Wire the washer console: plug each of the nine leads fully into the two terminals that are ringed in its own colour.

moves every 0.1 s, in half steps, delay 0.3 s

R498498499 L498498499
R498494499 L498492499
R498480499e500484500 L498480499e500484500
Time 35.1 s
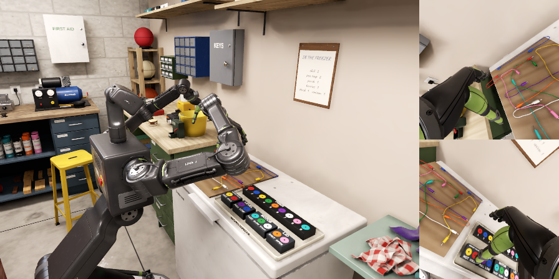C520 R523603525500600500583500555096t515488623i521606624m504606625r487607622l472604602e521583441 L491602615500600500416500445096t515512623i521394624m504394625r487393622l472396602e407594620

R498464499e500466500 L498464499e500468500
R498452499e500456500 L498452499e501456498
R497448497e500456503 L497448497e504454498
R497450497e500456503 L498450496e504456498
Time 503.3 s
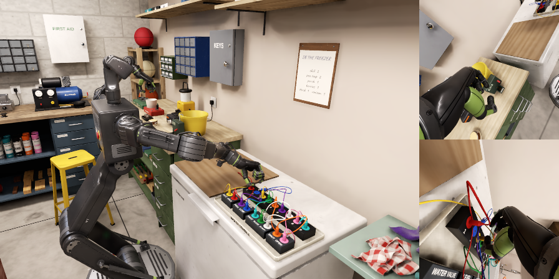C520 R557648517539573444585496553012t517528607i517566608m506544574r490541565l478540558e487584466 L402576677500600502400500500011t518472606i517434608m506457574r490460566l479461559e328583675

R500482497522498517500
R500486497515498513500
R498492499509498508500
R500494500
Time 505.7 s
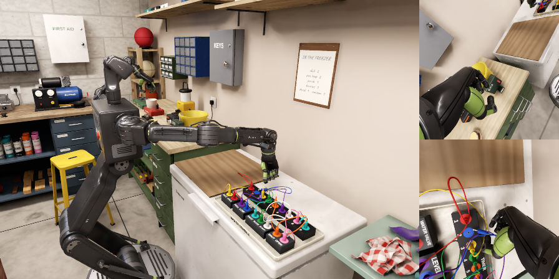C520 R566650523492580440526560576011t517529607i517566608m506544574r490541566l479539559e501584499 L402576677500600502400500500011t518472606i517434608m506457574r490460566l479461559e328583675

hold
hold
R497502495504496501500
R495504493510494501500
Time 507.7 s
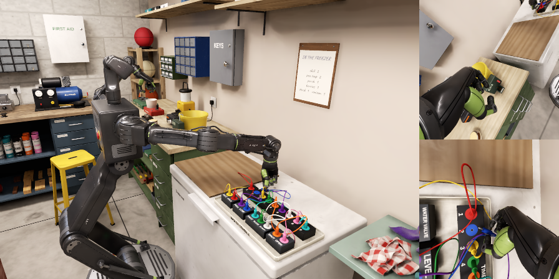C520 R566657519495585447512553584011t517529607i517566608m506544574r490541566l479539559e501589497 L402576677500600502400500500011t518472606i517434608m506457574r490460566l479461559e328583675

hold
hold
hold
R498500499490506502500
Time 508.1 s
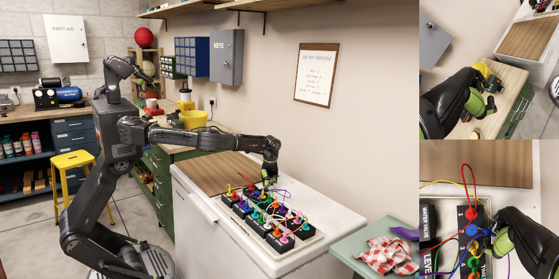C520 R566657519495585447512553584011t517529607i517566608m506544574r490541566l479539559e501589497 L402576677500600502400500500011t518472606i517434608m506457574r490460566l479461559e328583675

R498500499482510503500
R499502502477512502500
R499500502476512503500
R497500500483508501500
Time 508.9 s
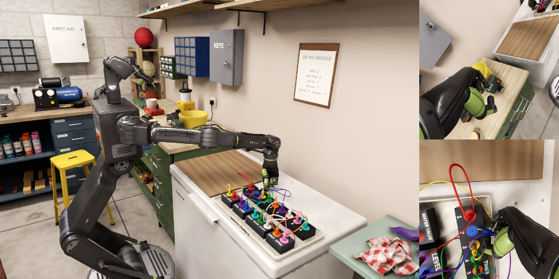C520 R566657519487574434518567572011t517529607i517566608m506544574r490541566l479539559e502590508 L402576677500600502400500500011t518472606i517434608m506457574r490460566l479461559e328583675

hold
R500500497t501504500i501495500
R498502496
Ri500495500
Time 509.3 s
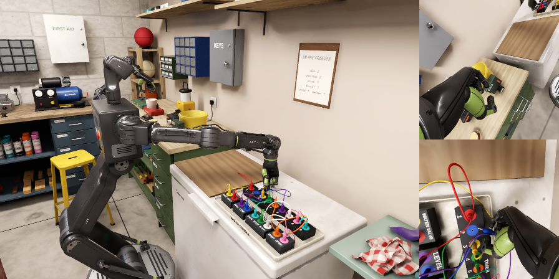C520 R566657519487573433518568571011t517529607i517566608m506544574r490541566l479539559e502591509 L401576677500600502400500500011t518472606i517434608m506457574r490460566l479461559e328583675

R500500497498500499500t500502500i500495500
R500498497t500502500i501495500
Rt500498500i501494500
Rt500499499i500499499
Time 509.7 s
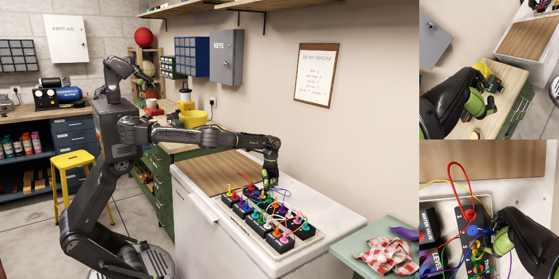C520 R566658519487573433518568571005t518532607i518561608m506544574r490541566l479539559e502591509 L401576677500600502400500500011t518472606i517434608m506457574r490460566l479461559e328583675

Rt500503498i500497498m500500499r500500499l500500499
Rt501507496i501496496m500500497r500500497l500500497
Rt500508496i501494496
Rt500506497m500500497r500500497l501500497
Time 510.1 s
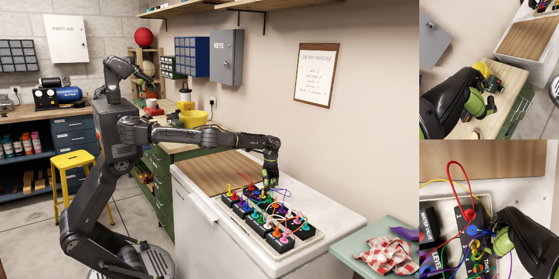C520 R566658518487572432519569570004t518531607i519556609m506544574r490541566l479539559e502591510 L401576677500600502400500500011t518472606i517434608m506457574r490460566l479461559e328583675

Rt500507498i501493497m500500497r500500497l501501498
Rm500500497l501501498
Ri502492496m500500497r500500497l500500498
hold
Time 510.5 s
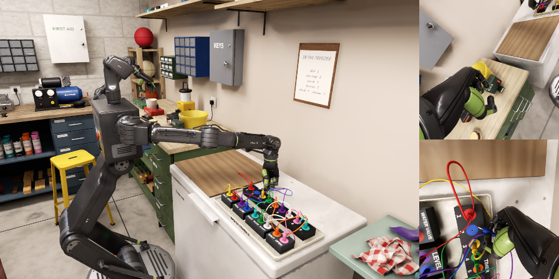C520 R566658518487572432519569570001t518534605i519556607m507544571r490540563l479539556e502591510 L401576677500600502400500500011t518472606i517434608m506457574r490460566l479461559e328583675

R498496499t500507497m500500497r499500497l500500498
R497482500502500494500
R496468502505502485500m500500497r500501498l500501498e498458438
R495464496508506475500e490448417
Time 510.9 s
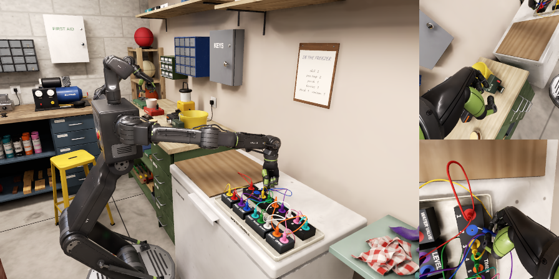C520 R566658518487572432519569570000t518535606i520556608m507544567r491540560l479540554e502591510 L401576677500600502400500500011t518472606i517434608m506457574r490460566l479461559e328583675

R491468492512508468500
R488476490513508466500m500501498r499501499l500501499
R488482490513508466500
R489486488512508468500
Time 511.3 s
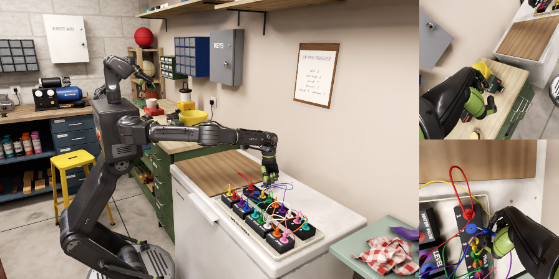C520 R566652519494575435527564572000t518535606i520556608m507544564r490541557l479541552e501584498 L402576677500600502400500500011t518472606i517434608m506457574r490460566l479461559e328583675

R489486488510508467500r500502499
R489486488512506465500
R489486488512506465500
R489492488510508467500
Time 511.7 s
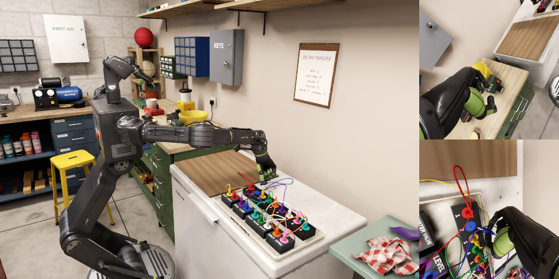C520 R565648516510581442546548574001t518535606i520556608m507545562r490542556l478542551e495579479 L401576677500600502400500500011t518472606i517434608m506457574r490460566l479461559e328583675

R489498488510508467500
R489506488513508466500
R489510488512508468500
R491508489509506471500
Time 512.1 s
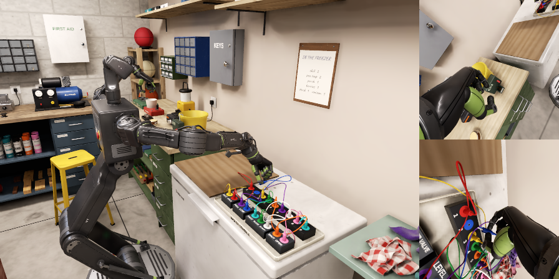C520 R563646514528580447561528575001t518535606i520556608m507545562r490543556l478542551e488580466 L401576677500600502400500500011t518472606i517434608m506457574r490460566l479461559e328583675

R494506492507504477500
R497504495505504485500
R497500497502502491500
hold
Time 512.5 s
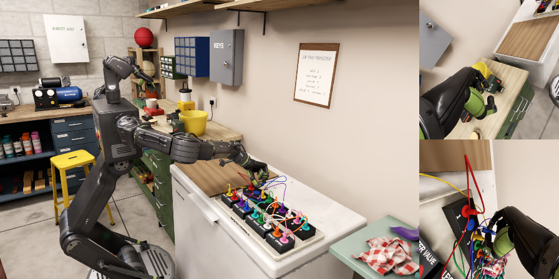C520 R562648512544576452569506572001t518535606i520556608m507545562r490543556l478542551e482584459 L401576677500600502400500500011t518472606i517434608m506457574r490460566l479461559e328583675

R498500499500502497500
hold
hold
hold
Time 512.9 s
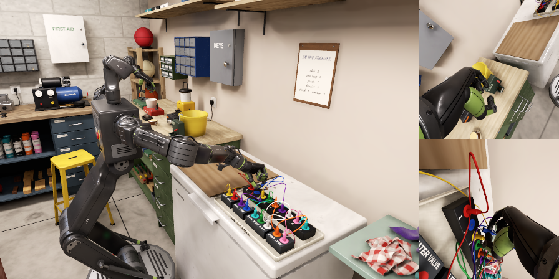C520 R562648512549573453570499571001t518535606i520556608m507545562r490543556l478542551e481585458 L401576677500600502400500500011t518472606i517434608m506457574r490460566l479461559e328583675

R492504503
R486512507
R490512505
R499510502
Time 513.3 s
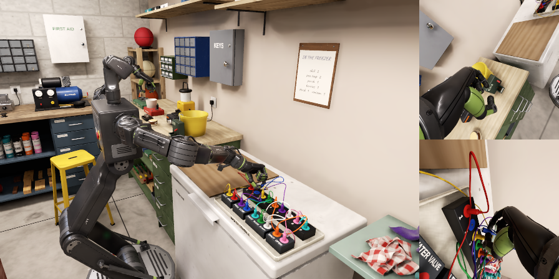C520 R561649512549573452571498571001t518535606i520556608m507545562r490543556l478542551e481585458 L401576677500600502400500500011t518472606i517434608m506457574r490460566l479461559e328583675

R504508498
R507506498t501507497
R507506498
R507506498
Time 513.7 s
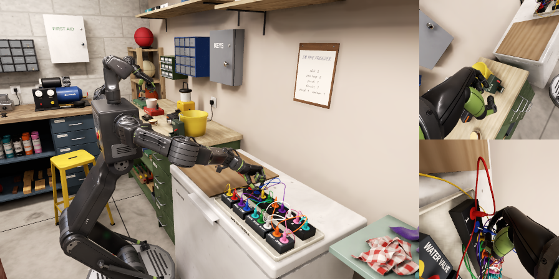C520 R560652513549573452571498571001t518535606i520556608m507545562r490543556l478542551e482586458 L401576677500600502400500500011t518472606i517434608m506457574r490460566l479461559e328583675

R502504501
R495500503
R489496506e501494498
R485496508e501492498
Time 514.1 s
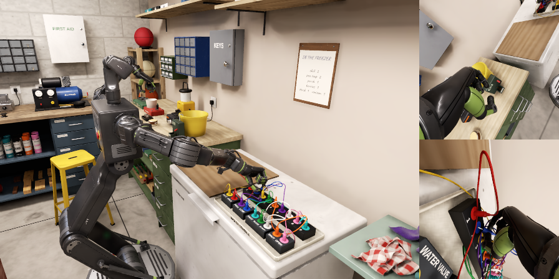C520 R562653512549573452571499571001t519535606i520556608m507545562r490543556l478542551e482586459 L401576677500600502400500500011t518472606i517434608m506457574r490460566l479461559e328583675

R484498510
R485500511
R488502508
R492502503
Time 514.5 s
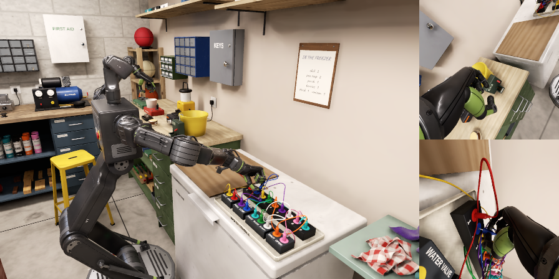C520 R560653514549573453571498571001t518535606i520556608m507545562r490543556l478542551e483586460 L402576677500600502400500500011t518472606i517434608m506457574r490460566l479461559e328583675

Rt501508496i501491496
R497502500
hold
hold
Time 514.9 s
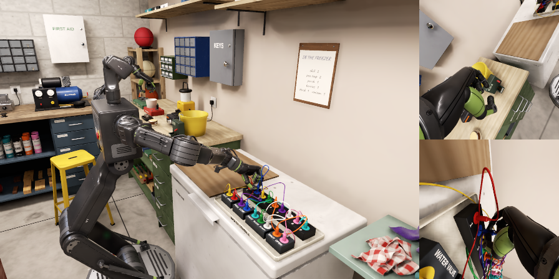C520 R558653515549573453571498571001t518534606i520556608m507545562r490543556l478542551e483586460 L401576677500600502400500500011t518472606i517434608m506457574r490460566l479461559e328583675

hold
R494502498t501510495i499489493m500500501
R493504499t502513493i500487491
R494508498
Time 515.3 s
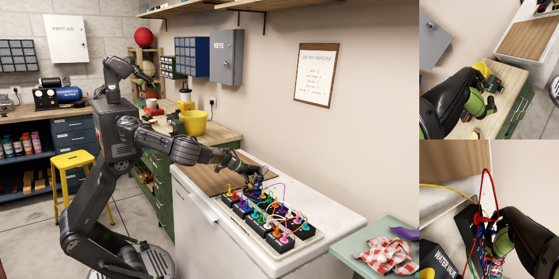C520 R558653516549573453571498571001t517534606i521556609m507545562r490543556l478542551e483586460 L401576677500600502400500500011t518472606i517434608m506457574r490460566l479461559e328583675

R496510499i503486491
R498514499
R497516497
hold
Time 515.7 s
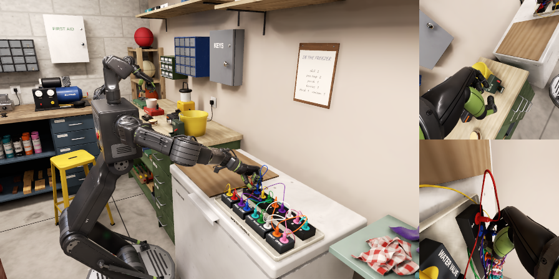C520 R557653516550573453571498571001t516535606i518556609m507545563r490543556l478542551e483586460 L401576677500600502400500500011t518472606i517434608m506457574r490460566l479461559e328583675

R497510497
hold
hold
R498508496
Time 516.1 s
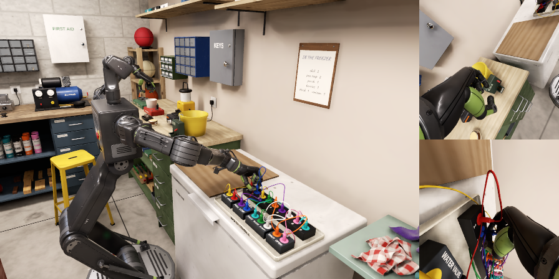C520 R557654516550573453571498571001t516535606i518556609m507545563r490543556l478542551e483586460 L401576677500600502400500500011t518472606i517434608m506457574r490460566l479461559e328583675

R498504499t503512494i503488492m500500501r500499501l500500501
R498498499502500504500t502506497i501496496m500499505r500500503l500499503
R500494497509498511500t502499499i500503498m500500506r500498508l501498507
R504488495517498520500t501497500i499506499m500499508r500498508l501498505
R505482494522498524500r500498507
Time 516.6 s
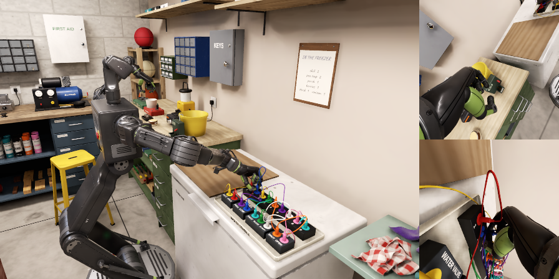C520 R557654516549573453571498571001t516535606i518556609m507545564r490543556l478541551e483586460 L401576677500600502400500500011t518472606i517434608m506457574r490460566l479461559e328583675

R505478494523498525500m500499504r500498505l500500502
R505478494523500525500i500501500m499500503r500499504
R505478494522500524500r500500501l500500502
R503486497514498515500m499500502r500501499
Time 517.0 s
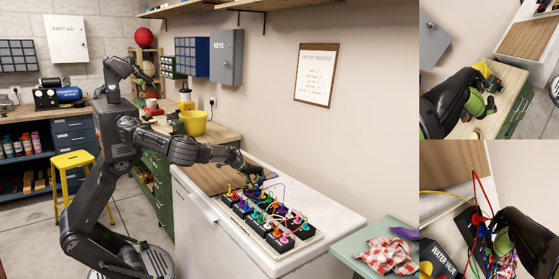C520 R558652516538585463570500572005t518532606i518562608m507543572r490540565l479539557e481585458 L401576677500600502400500500011t518472606i517434608m506457574r490460566l479461559e328583675

hold
Rr500500499
R498498499m501501500
Rt500505500i500495500l501500501
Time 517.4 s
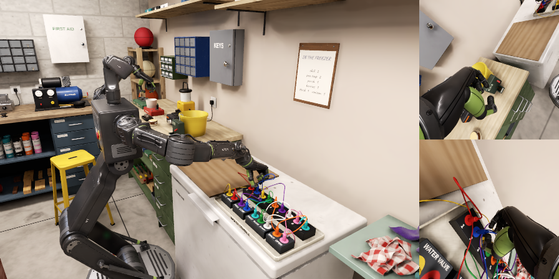C520 R558649515526593475569500573006t518532606i518562608m506543575r490540567l478539559e479583456 L402576677500600502400500500011t518472606i517434608m506457574r490460566l479461559e328583675

R497500500
R497504500i501495500
R497504500i501495500
Ri501495500
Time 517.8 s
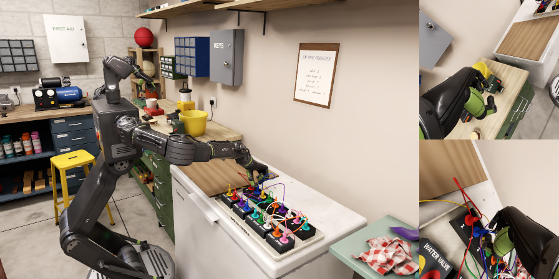C520 R558649515526593475569500573003t518534606i518560608m507544575r490540566l479539559e479583456 L401576677500600502400500500011t518472606i517434608m506457574r490460566l479461559e328583675

Rt500501500i500495499
R498502499t500500499i500497498
R498512499t501503498i501496497m500500498r500500498l500500498
R498520499i501496498m500500497r500500497
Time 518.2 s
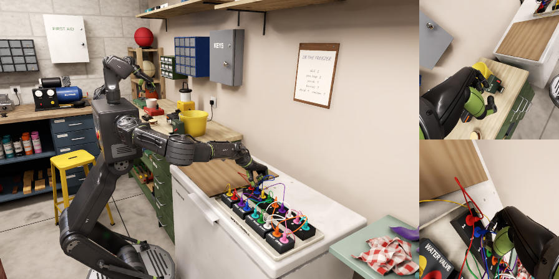C520 R558650515526593475569500573000t517536606i519555608m507544574r490540566l479539560e479584456 L401576677500600502400500500011t518472606i517434608m506457574r490460566l479461559e328583675

R497528497t501504499l500500498
R498536493i500495499m500499498r500501498l500500498
R499540492m500499498
R501542490i501495499
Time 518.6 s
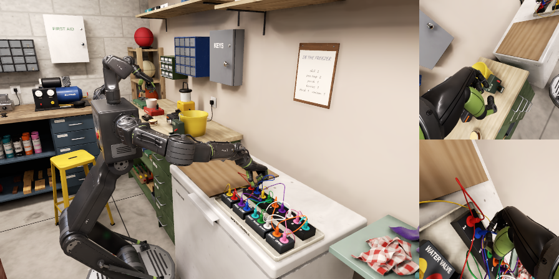C520 R558651516527593476569499573000t517536605i519554607m507544572r490540564l479539558e480584456 L401576677500600502400500500011t518472606i517434608m506457574r490460566l479461559e328583675

R502546489
R500546487498502506500
R500546487496502507500
hold
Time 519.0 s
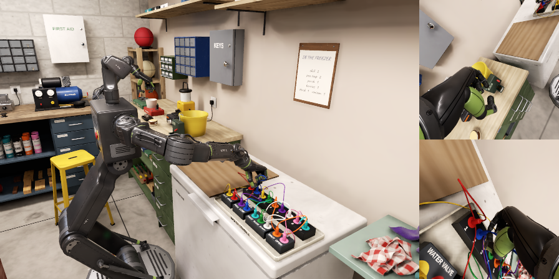C520 R558651517528593477568498573000t515536604i519555606m507543570r490541563l479539556e480584457 L400576677500600502400500500011t518472606i517434608m506457574r490460566l479461559e328583675

R500546487496500507500
hold
hold
hold
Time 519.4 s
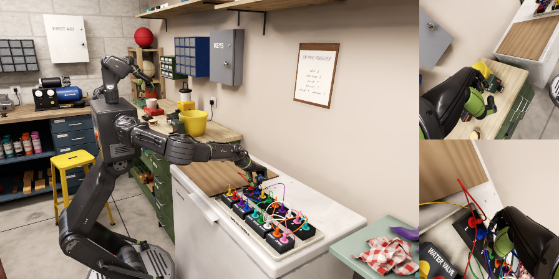C520 R557652517527594477569498573000t515536603i519555606m507543570r490541563l479539556e480584457 L400576677500600502400500500011t518472606i517434608m506457574r490460566l479461559e328583675

R502548486
R502548483t503505500i501493499m500501499r500500499l500501499
R502550483
Rt503507500i501492499m500500498r500500498
hold
Rt503508499i500490498r500501498l500500499
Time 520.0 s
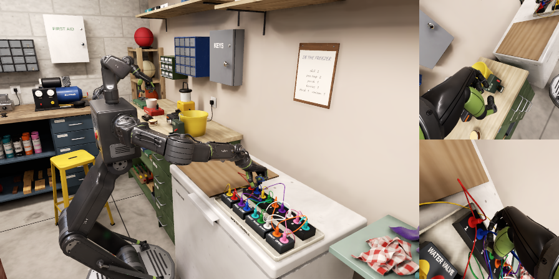C520 R558652517526594478568498573000t515536603i520555605m507544569r490541562l479540556e480584457 L400576677500600502400500500011t518472606i517434608m506457574r490460566l479461559e328583675

hold
hold
R507504498500500500500t503505500i501494499
Rt503504501i501495500r500499501
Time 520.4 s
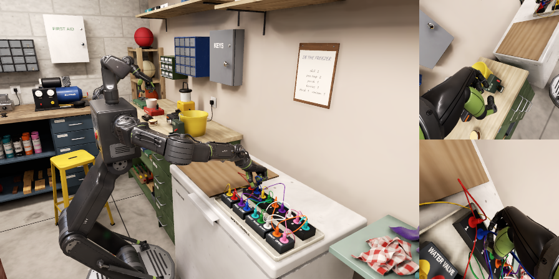C520 R557653516526594477568499573000t515536604i519555606m507543568r490541560l478540555e480584457 L400576677500600502400500500011t518472606i517434608m506457574r490460566l479461559e328583675

Rm500500501l501500501
Rt502506499i501496499
Ri501495498
Rt502507498
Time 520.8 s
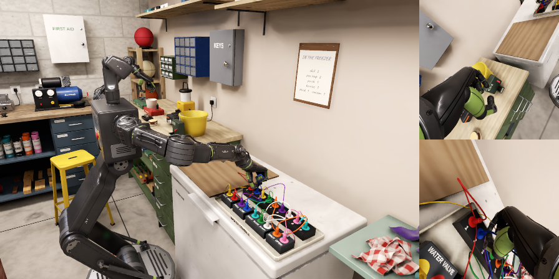C520 R558652517525594478568499573000t516535605i519553607m507543568r490541560l478540555e480584457 L401576677500600502400500500011t518472606i517434608m506457574r490460566l479461559e328583675

R503502500500500500500i500494497
Rt501508497m500500499l500500499
R503502500t502509496i501493496r499501499
hold
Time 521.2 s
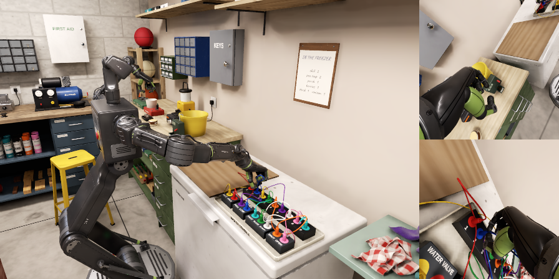C520 R558652516526594478568499573000t517535606i520553607m507543569r490541561l479540555e480584456 L401576677500600502400500500011t518472606i517434608m506457574r490460566l479461559e328583675

R500500500t502510495i502492495m500501499
R500500500
Rt501511494i500491494m500501499r500500499l500500499
hold
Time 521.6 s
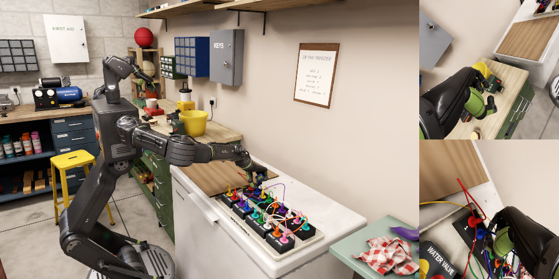C520 R558652517526594478568499573000t517535606i520553608m507543568r490542560l479540555e480584456 L401576677500600502400500500011t518472606i517434608m506457574r490460566l479461559e328583675

R500498500t501513494i498491495m500500499r500501498l500501499
hold
Rt502514492i498490493m500500498l501501499
Rt504516492i501487492r500500499
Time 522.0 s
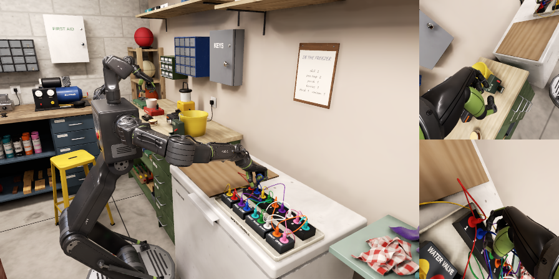C520 R557652517526594478568499573000t517535606i523551607m507545567r490542559l478540554e479584456 L401576677500600502400500500011t518472606i517434608m506457574r490460566l479461559e328583675

hold
R503500497t504517491i501486491m500500499r500500499l500500499
R504506495t503512494i501493494m500500501r500500501l500499501
R505510497t502500497i499506498m499499505r500499505
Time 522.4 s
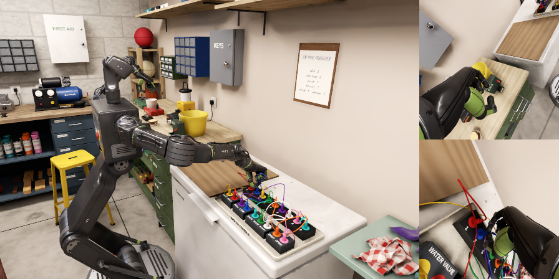C520 R557652517526594478568499573000t515535607i520552608m507545565r490542558l479542553e479584456 L401576677500600502400500500011t518472606i517434608m506457574r490460566l479461559e328583675

R505512497499500502500t502492499i498516499m499498508r500499504l501497505
R505510497t501489501i498517501m500500505r500498506l501498506
Rt500488503m500500502r500499505
Rt500493501m500501503r500499503
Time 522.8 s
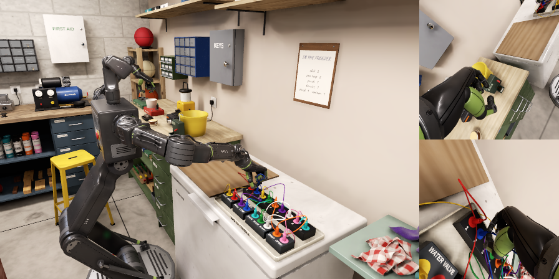C520 R557652517526594477568499573000t516535605i519554606m506544567r490541560l478540554e480584456 L401576677500600502400500500011t518472606i517434608m506457574r490460566l479461559e328583675

Rt500498499m500500503
Rt500501499r500500501
R498488499
R497476500
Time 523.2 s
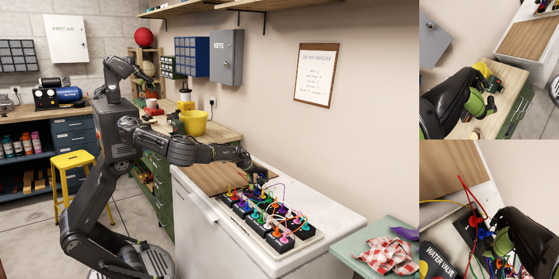C520 R558653516525594477568500573019t517523607i517570608m506544573r490540566l479539559e480585457 L402576677500600502400500500011t518472606i517434608m506457574r490460566l479461559e328583675

R488466511
R473456522
R463436524498498499500
R457414516497494497500
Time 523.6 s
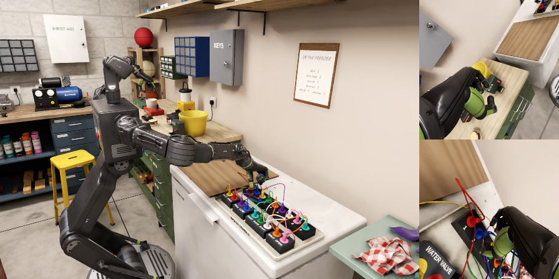C520 R558650517525594477568499573018t517524606i517570608m506544574r490540566l479539559e480584456 L402576677500600502400500500011t518472606i517434608m506457574r490460566l479461559e328583675

R448412492495488496500
R441422465495482493500
R437438438494478492500
R440454419492476491500
